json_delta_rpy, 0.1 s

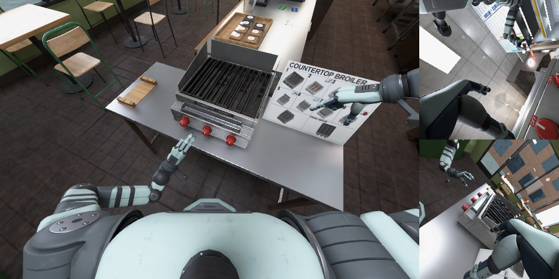R 399 -371 1047, 1 0 -100, 57 82 1, 61, tips 13 -11 103, 13 89 104, 5 37 62, -8 34 55. L 402 79 878, 86 -51 0, 16 26 -95, 81, tips 13 11 103, 19 -85 105, 5 -90 106, -8 -34 55. Base. Head 0 60. Camera 119 -1 1386, 50 0 -87, 0 -100 0

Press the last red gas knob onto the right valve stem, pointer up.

{"done": true}
